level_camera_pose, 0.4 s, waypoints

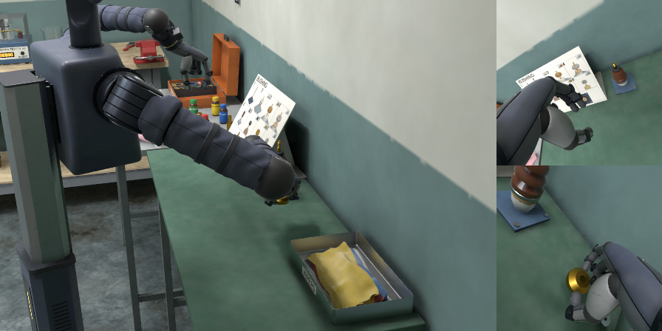R 79 773 1623, 1 100 0, 82 -1 57, 23, tips 17 21 106, 17 72 107, 7 45 63, -10 43 56, -22 42 51. L -163 480 1828, 2 100 -4, -86 0 -52, 33, tips 16 -22 125, 24 -71 126, 6 -71 126, -10 -40 66, -22 -39 59. Base. Camera 843, -1 37 93, 100 2 0
R520693656501600500582499557023t500500500i500500500m500500500r500500500l500500500 L459620707502600496414500448033t500500500i500500500m500500500r500500500l500500500 B500500500

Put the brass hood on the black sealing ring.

R522664684501600501576499565008t500507498i501493498l501500501 L459620707502600496414500448034i500499500
